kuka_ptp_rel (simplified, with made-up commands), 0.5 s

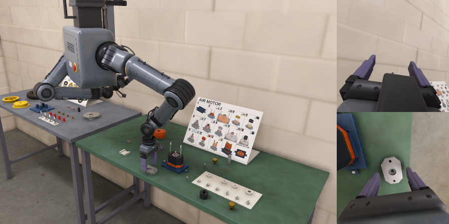R joints 60 65 -124 127 -40 -43 19, 176 -287 886, 0 0 -100, -89 -45 0, 72. L joints -52 -6 1 138 -7 35 -4, 328 233 1246, 86 0 51, 0 -100 0, 94. Torso joints 587. Base. Camera -401 -1396 1640, 49 80 -35, 85 -52 2

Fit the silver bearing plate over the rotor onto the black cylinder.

R: PTP_REL {A1 -1.12, A2 -1.15, A3 -0.01, A4 -1.58, A5 1.65, A6 -0.18, A7 -0.86}
L: PTP_REL {A1 0.01, A2 0.02, A3 0.06, A4 0.03, A5 0.01, A6 -0.03, A7 0.05}
